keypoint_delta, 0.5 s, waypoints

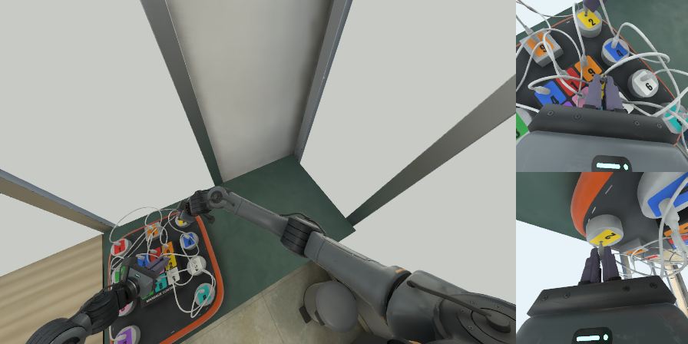R -331 721 282, -63 77 12, -18 0 -98, 10. L -352 714 96, 24 72 65, 94 0 -35, 10. Base. Camera 1671, 0 82 57, 100 0 0

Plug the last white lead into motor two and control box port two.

R501513498498500491502500510 L500514499492500504510500497 B500500500
